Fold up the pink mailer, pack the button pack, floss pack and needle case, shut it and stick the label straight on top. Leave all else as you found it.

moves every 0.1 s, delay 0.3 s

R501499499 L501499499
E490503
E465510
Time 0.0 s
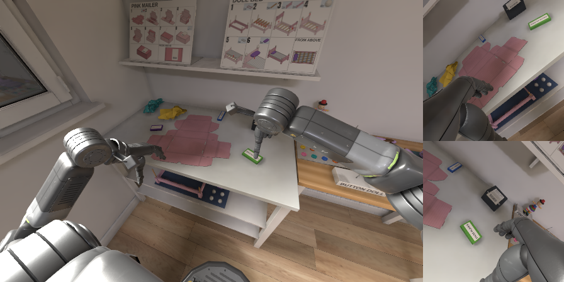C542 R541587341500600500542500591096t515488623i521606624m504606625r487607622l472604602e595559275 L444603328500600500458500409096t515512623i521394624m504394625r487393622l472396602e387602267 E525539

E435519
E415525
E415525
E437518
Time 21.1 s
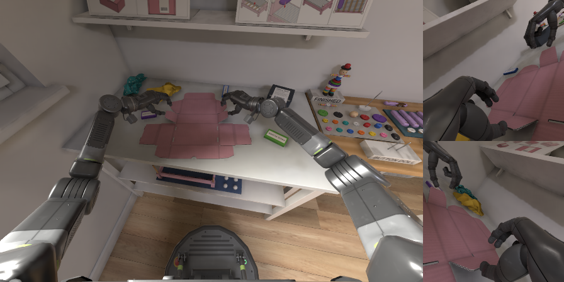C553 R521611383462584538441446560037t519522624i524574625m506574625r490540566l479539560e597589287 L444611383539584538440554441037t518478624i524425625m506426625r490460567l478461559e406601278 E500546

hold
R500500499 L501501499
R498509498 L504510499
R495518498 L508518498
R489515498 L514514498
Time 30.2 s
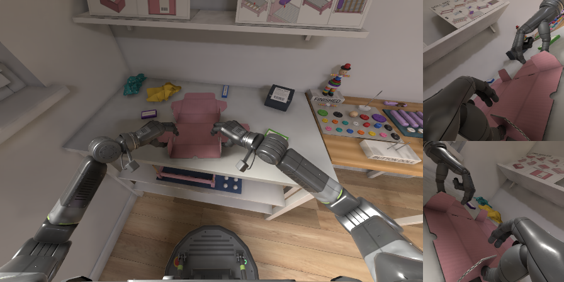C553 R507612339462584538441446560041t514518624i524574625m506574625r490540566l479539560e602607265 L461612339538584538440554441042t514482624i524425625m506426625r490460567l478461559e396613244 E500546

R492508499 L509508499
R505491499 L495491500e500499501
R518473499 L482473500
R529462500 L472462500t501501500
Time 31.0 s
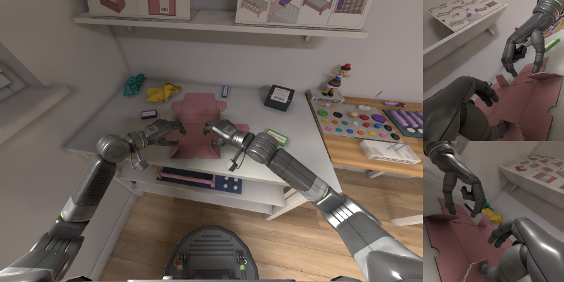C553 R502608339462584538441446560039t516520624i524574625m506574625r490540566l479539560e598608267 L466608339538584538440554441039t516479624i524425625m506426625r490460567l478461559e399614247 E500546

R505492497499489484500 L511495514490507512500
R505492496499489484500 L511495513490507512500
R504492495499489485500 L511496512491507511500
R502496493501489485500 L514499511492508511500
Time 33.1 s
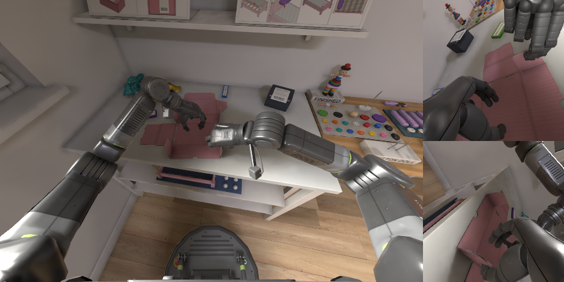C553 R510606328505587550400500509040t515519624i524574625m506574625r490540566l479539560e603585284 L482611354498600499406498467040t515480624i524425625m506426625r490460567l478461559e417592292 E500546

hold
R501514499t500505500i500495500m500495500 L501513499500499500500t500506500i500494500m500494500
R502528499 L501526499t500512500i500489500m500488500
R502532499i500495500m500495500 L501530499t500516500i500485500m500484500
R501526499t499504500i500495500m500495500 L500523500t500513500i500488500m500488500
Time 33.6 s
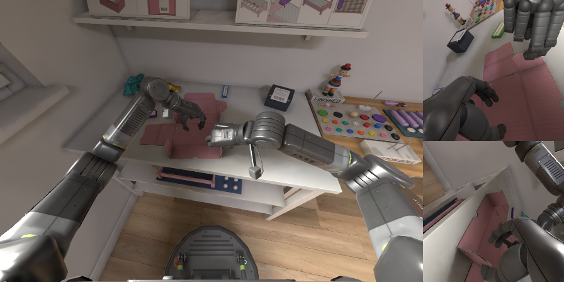C553 R510606328505587550400500509039t515519624i524574625m506574625r490540566l479539560e603585284 L482611354498600499406498466041t515481624i524425625m506425625r490460567l478461559e417592292 E500546

R500519499t499504500i500495500m500495500 L500519499t500507500
R500511499t500504500i500495500m500495500 L500513499
R499505499t500504500i500495500m500495500 L499511498
Rt500504500i500495500m500495500 L499512498m500497501
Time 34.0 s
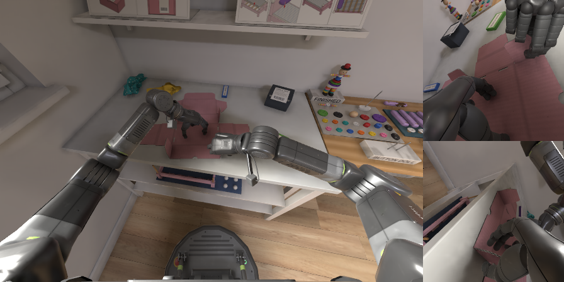C553 R511619328505587550400500509026t515525624i524567625m506566625r490540566l479539560e604590280 L482623354498600499406498466073t515497624i524409625m506409625r490460567l478461559e417596289 E500546

R500501501t500504500i500495500m500495500 L499513499m500496501
Rt500504500i500494500m500495500
Rt500505500i500494500m500495500 L499515498m500495501
R500500501t500505500i500494500m500495500 L499516498m500494501
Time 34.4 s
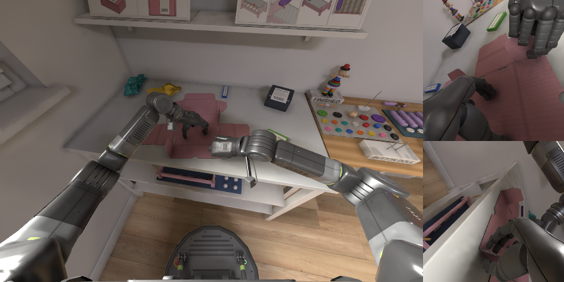C553 R511621329505587550400500509015t515530624i524560626m506560625r490540566l479539560e604592280 L482623355500600501406500466075t515499624i524408625m506410624r490460567l478461559e417597289 E500546

Rt500505500i500495500m500495500 L499517498m500493502
R500500502499500500500t500505500i500498500m500496500 L499518498
R500495505495500501500t500504499i499496499m500498499e500491507 Li499498500m500492502
R501490508491500501500t501514494i498492496m500494496r500500498l500500498 Lm500491502
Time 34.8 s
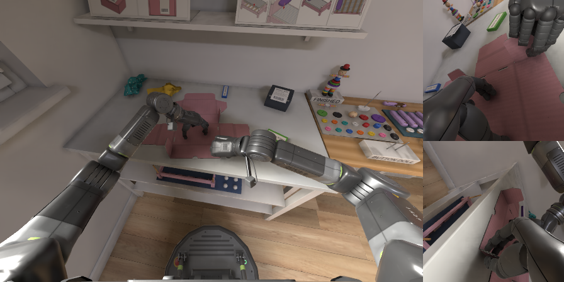C553 R511621329505587550400500509002t515536625i524553626m506553626r490540566l479539560e604592280 L483623355500600501406500466075t515499624i524408625m506411624r490460567l478461559e417597289 E500546

R501488510488500501500t502522490i497487494m499490493r500500497l501500497 L498518499
R500490510488500501500t502524489i496486494m499489493r500500497 Lt501498501m501490502
R501491509488500501500t502523490m499488493r500500497l501501497 Lm501489502
R501491510488500501500i496486494r500500497 Li500498500m500489502
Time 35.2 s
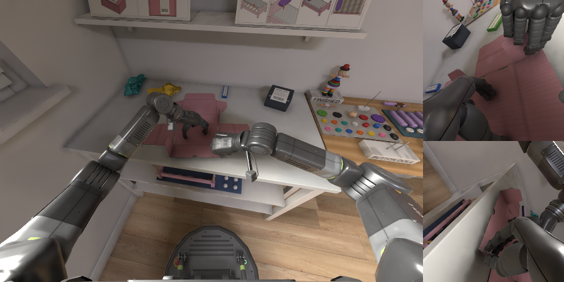C552 R511619330504591542400500509000t516538624i524552626m506552625r490540565l479539558e604589282 L483623355500600501406501466075t515499624i524409625m506411625r490460567l478461559e417598289 E500546

R501492511488500501500r500500497l500500498 Lm500488502
R501492511488500501500r500500497l500500498 Lt499499500m500488502
R500492511488500501500 Li500501500m500487502
R500492511488500501500r500501497l500501498
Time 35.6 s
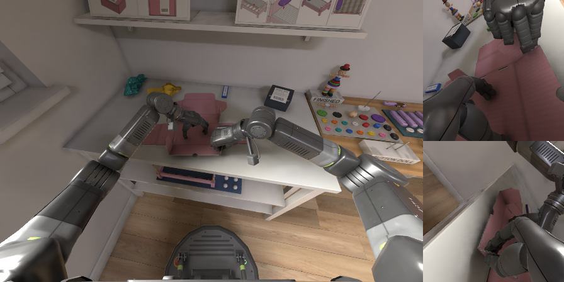C553 R511617332502597523400500509000t516539624i524552626m509552625r490540561l479540555e601585288 L483623355500600501406500465075t516499625i523406625m507410625r490460567l478461559e417597289 E500546

R500493512489500501500 Lm500487502
R500493512489500501500 Lm500486502
R500494512488500501500i496488495r499501499l500501499
R501495513488501501500
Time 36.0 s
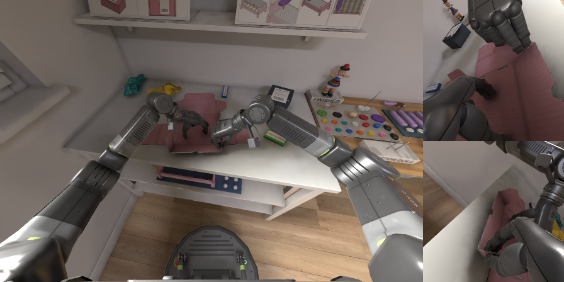C553 R511615335501600508400500508000t516539624i524551626m509552625r490540558l479540553e598583290 L482623356500600501406500465075t516498625i523407625m506410625r490460567l478461559e417597289 E500546

R501496515488501501500 Lt498501499m500486501
R500497516489500501500m496487493r500502499 Lm500485501
R500498517491500501500
R500500516494500500500 Lt498502500
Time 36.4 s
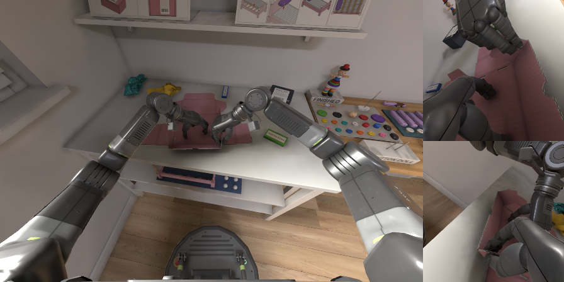C552 R511614338499600491400500509000t516539624i524551626m509552625r490541557l478541551e593582294 L482623356500600502406500465075t516498625i523407625m506409625r490460567l478461559e417597289 E500546

R501501511 Lm501486501
R501502507 Lt498503500
hold
Lm502485501
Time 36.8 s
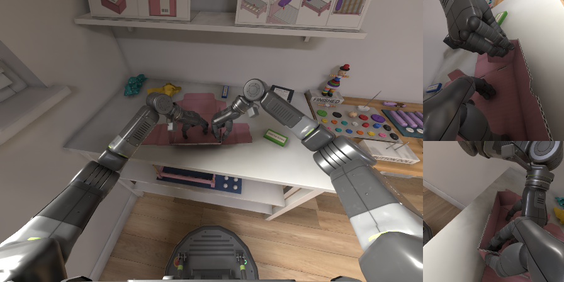C552 R510612342498598479400500508000t517539624i524551626m509552626r490543556l478542551e587580298 L482623356500600502406501465075t515497624i523407625m506408625r490460567l478461559e417598289 E500546

Lt498504500
Rt500512496i498494498m497492496
R501502505t500501500i500499500m500499500 Lt498505500
R501501504t500499500i500501500m500501500
Rt499499500i500502500m501502500
R500498503t499499499m500502499 Lt498505500
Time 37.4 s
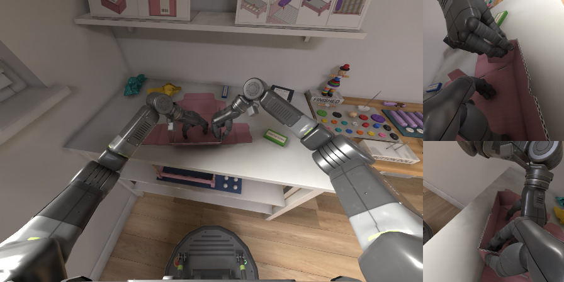C552 R511612342499598479400500508000t517539624i524552626m508553626r490543556l478542551e586580299 L482623356500600502406501465074t515497624i523407625m506408625r490460567l478461559e417598289 E500546

R500492502t499498499i500503499m500503499 Lt497505500
R502481503500501501500t499492500i500510500m500510500r500498503l500499502
R506469505501502503500t499486501i500514501m500514500r500497504l501498505 Lt498504499i500501500m501492501r500500499
R512468508504504506500t499483501i499516500m498516500r500498506l500499504 Lt499495500i500504501m500503501r500500498
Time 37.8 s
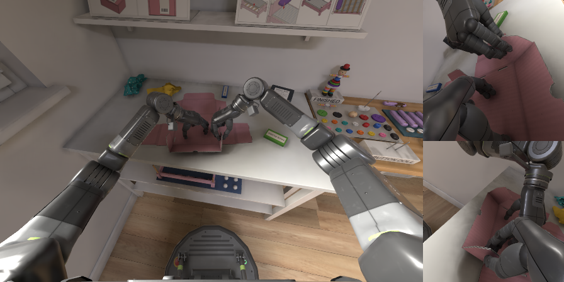C553 R511612343499598479400500508003t517536624i524554626m509555625r490543556l478542551e586580298 L483623355500600501406500465077t516498625i523407625m507406625r490460567l478461559e417597289 E500546

R519481509507506510500t499489500i499512499 Lt500486500i500508501m500509500r500500497l501499498
R523494510508508514500t500496500i500507499m498505500l500500502 Lt500480500i500510501m500512500r500500497l501499497
R525499511509509516500r500500502 Lt500482500i500509500m500511500r500500497
R524499511509509516500t500501500r500500502l500500502e529515474 Lt500484500i500508500r500500497l501500498
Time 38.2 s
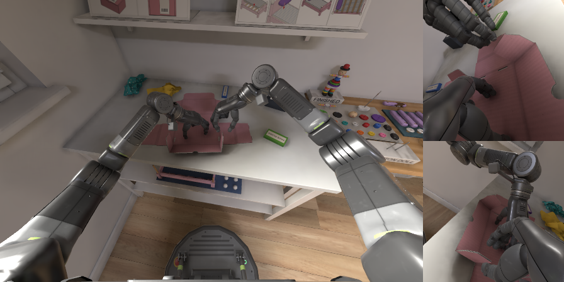C553 R514601345492598484401494512035t515521625i524570626m508571625r490540561l478540556e589576298 L483623355500600501406501465077t516499625i523408626m507404625r490460565l478461559e417597289 E500546

R523499510509509515500r500500502 Lt500490500i500505500m500503500r500500497l500500498
R522499510509509515500r500500502l501500501 Lt500495500i500503500m500501500r500500497l500500498
R522499510509509515500l501500501 Lt500498500i501502500m500499500r500500497l500500498
R524504510508508513500r500500501 Lt499500500i501501500m500499501r500499498l500499498
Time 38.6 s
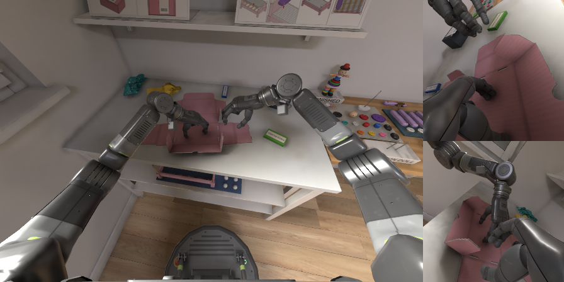C553 R524599350467594501408468523040t515519624i524574625m507574625r490540564l478540558e603583286 L483623355499600501406500465068t516494625i523409625m506412625r490460561l479460555e417597289 E500546

R529512511506507510500l500499501 Lt499502500m500498501r500498500l500499500
R533523511504504507500 Lt499503500i501501501r500499502l500500501
R538532511 Lr500500503l500501502
R531529508 Lt500504500i501500500m500497501l501501502
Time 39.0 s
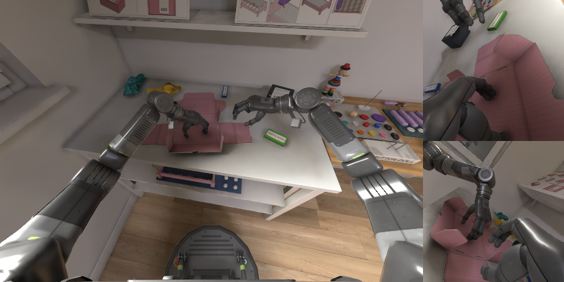C553 R534601355451586516419448528040t515519624i524574625m507574625r490540566l479540559e609590275 L483623355499600501406500465068t516493624i523409625m506411624r490459559l478460553e417597289 E500546

R516516504 Lr500500502l501500502
Lr500500502l500500502
Lr500500502l500500502
hold
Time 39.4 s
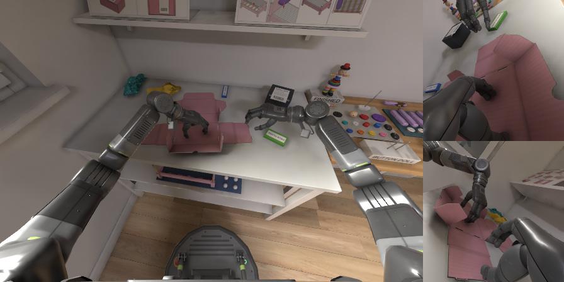C553 R546610358448583518422445528040t515519624i524574625m507574625r490540566l478539560e609594272 L483623355500600501406500465068t516493624i523409625m506411624r490459561l479461555e417597289 E500546

R499500501 Lt499505500r500500501
Ll500500501
R499507503
R498520508500499499500 Lr500500501
R497525508500498499500
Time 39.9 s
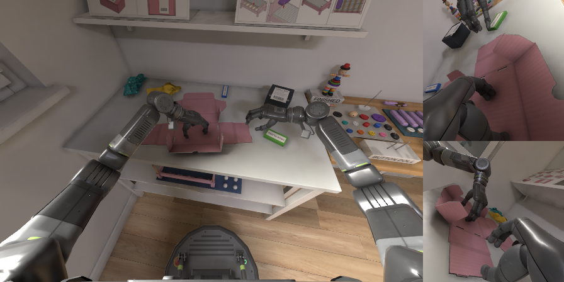C553 R546611358448584518421445528040t515519624i524574625m507574625r490540566l478539560e609594272 L483623355499600501406500465068t516493624i523409625m506411624r490459564l479460558e417597289 E500546

R496519505
R495510502
R493504501
R491501500e500499501
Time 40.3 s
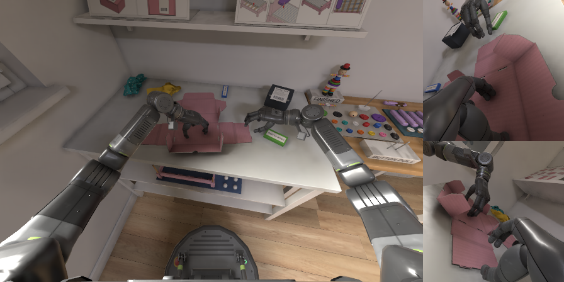C553 R546618360449584517420446527040t515519624i524574625m507574625r490540566l478539560e606596274 L483623355499600501406500465068t516493624i523409625m506411624r490459565l478461558e417597289 E500546

R489500500e500499501
R491500501e499499501
R494500501
R497499500
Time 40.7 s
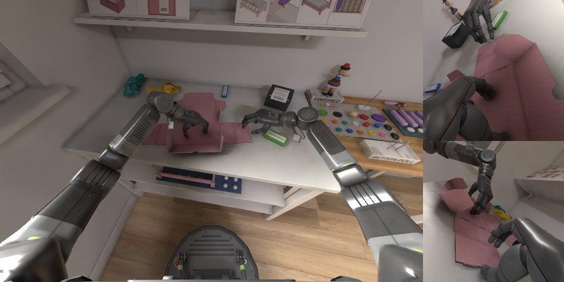C553 R544620360449584517420446527040t515520624i524574625m507574625r490540566l478539560e605597274 L483623355499600501406500465068t516493624i523409625m506411624r490459565l478461558e417597289 E500546

R497497500
R497494501
R497490501t501503500
R496488501t501504500
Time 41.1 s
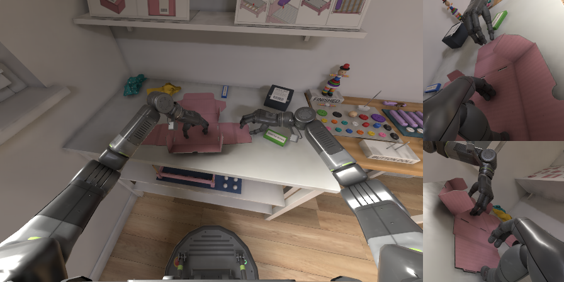C553 R542620360449584518420446527042t514518624i524574625m507574625r490540566l478539560e605597274 L482623356499600501406500465068t515493624i523409625m506411624r490459565l478461558e417597289 E500546

R495485501t502505500
R492483501t502507500
R488480500t502508499
R482480500t502509499
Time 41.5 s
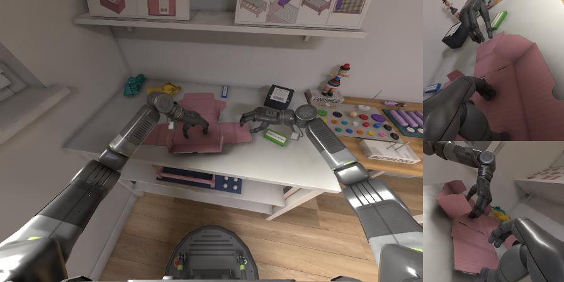C553 R541616360449584517420446527044t514516625i524574625m507574625r490540566l478539560e605596275 L483623355499600501406500465068t515493624i523409625m506411624r490459565l478461558e417597289 E500546

R476481500t503511499
R473486500t503512499
R474491500t504512499
R486498501t503510499
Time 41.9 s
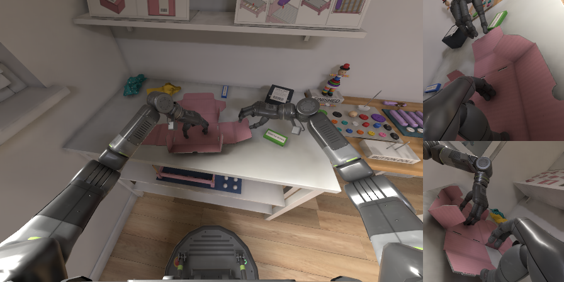C553 R538609360450585518420447527045t513514625i524574625m507574625r490540566l478539560e606593276 L482623356499600501406500465068t515493624i523409625m506412624r490459565l478461558e417597289 E500546

R507498502
R515495506501499498500t499497500
R505493513503497491500t498493501
R490493519505496485500
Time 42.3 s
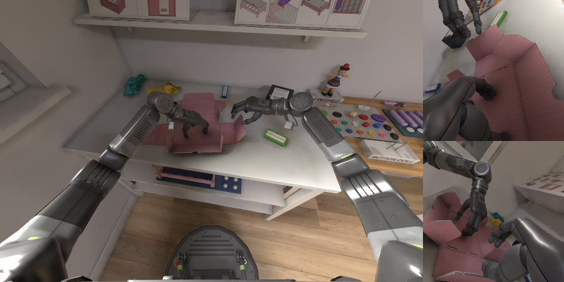C553 R530604360450585517420447527034t517526624i524574625m507574625r490540566l478539560e604592279 L483623356499600501406500465068t515493624i523409625m506411624r490459565l478461558e417597289 E500546

R484493522505496482500
R484493522505496481500
R484493522506495481500t500499500e480473528
R484493522506495482500e478473526
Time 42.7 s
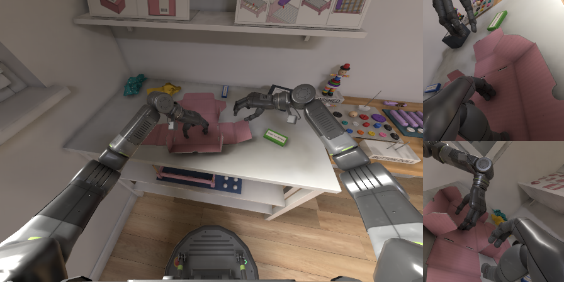C553 R532602364458589519414455522038t515521624i524574625m507574625r490540566l478539560e602588284 L483623355499600501406500465068t515493624i523409625m506411624r490459565l478461558e417597289 E500546

R484493522506496482500
R483495522506496483500
R481498521505496484500
R474506520504497488500
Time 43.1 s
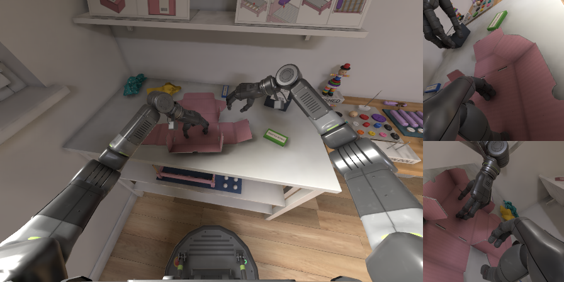C553 R527599373481595524403478513040t515520625i524574625m507574625r490540566l478539560e594577295 L483623355499600501406500465068t516493624i523409625m506411624r490459565l478461558e417597289 E500546

R463517518
R465520513501500498500
R481511506500500499500
hold
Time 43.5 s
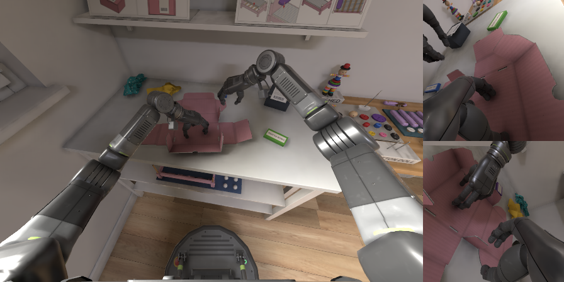C553 R518600383502595531400500507040t515519625i524574625m507574625r490540566l478539560e576569305 L483623355499600501406500465068t516493624i523409625m506411624r490459565l478461558e417597289 E500546

hold
hold
hold
hold
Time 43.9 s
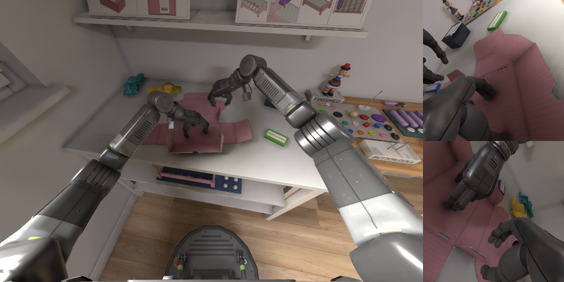C553 R511604385503595531400501507040t515519624i524574625m507574625r490540566l478539560e571569306 L483623355499600501406500465068t516493624i523409625m507411624r490459565l478461558e418597289 E500546

R499501501
R499501502
hold
hold
hold
